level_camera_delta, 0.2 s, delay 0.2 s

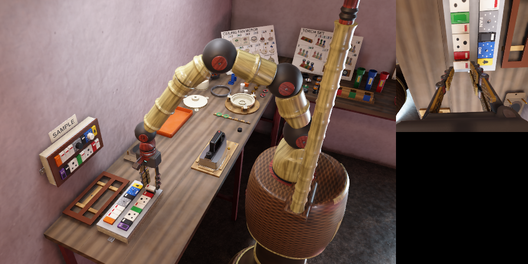R -201 1036 1001, 0 100 0, -90 0 43, 43. Base. Camera 1122, 0 61 80, 100 0 0

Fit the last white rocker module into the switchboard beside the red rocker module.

R500512500500500500490 B500500500
